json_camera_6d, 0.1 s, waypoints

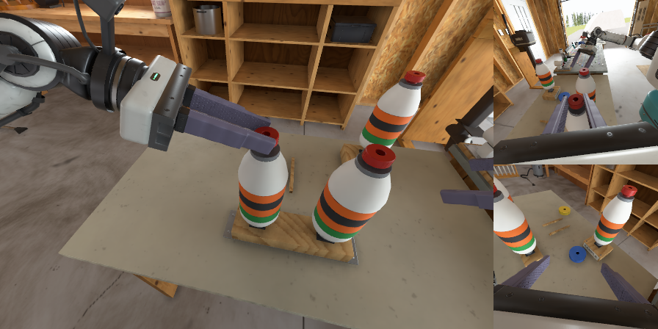R 417 28 366, -40 7 91, 82 -41 39, 128. L 23 -45 286, 90 26 35, 6 73 -69, 37. Base. Head 0 46. Camera 491, 0 -69 -72
{"right": {"position": [0.417, 0.028, 0.366], "rotation": [-0.400, -0.911, -0.105, 0.825, -0.407, 0.392], "gripper": 0.128}, "left": {"position": [0.023, -0.045, 0.286], "rotation": [0.429, -0.639, -0.639, 0.060, 0.725, -0.686], "gripper": 0.037}, "base": [0.000, 0.000, 0.000], "head": [0.001, 0.810]}

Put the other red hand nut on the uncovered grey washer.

{"right": {"position": [0.417, 0.028, 0.366], "rotation": [-0.400, -0.911, -0.105, 0.825, -0.407, 0.392], "gripper": 0.128}, "left": {"position": [0.023, -0.045, 0.286], "rotation": [0.426, -0.637, -0.642, 0.056, 0.727, -0.684], "gripper": 0.058}, "base": [0.000, 0.000, 0.001], "head": [-0.007, 0.808]}
